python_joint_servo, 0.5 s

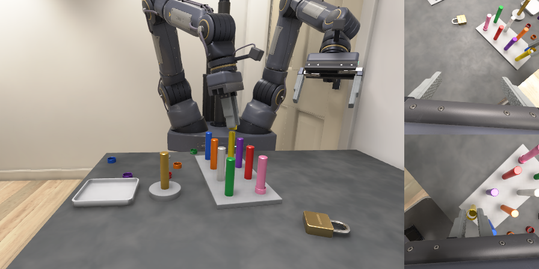R joints -21 35 6 85 -16 58 152, 508 -15 105, 12 21 -97, 87 -49 0, 19. L joints -48 17 -57 101 26 44 120, 519 195 166, 47 -33 -82, -58 -82 0, 110. Torso joints 350. Camera 1083 -102 226, -97 2 -26, 1 100 2
right.servo_j([-0.358, 0.606, 0.106, 1.490, -0.276, 1.016, 2.652])
right.gripper.move(0.019)
left.servo_j([-0.840, 0.293, -0.992, 1.762, 0.461, 0.761, 2.101])
left.gripper.move(0.110)
torso.move(0.350)

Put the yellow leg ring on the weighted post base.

right.servo_j([-0.354, 0.615, 0.101, 1.505, -0.278, 0.990, 2.650])
right.gripper.move(0.014)
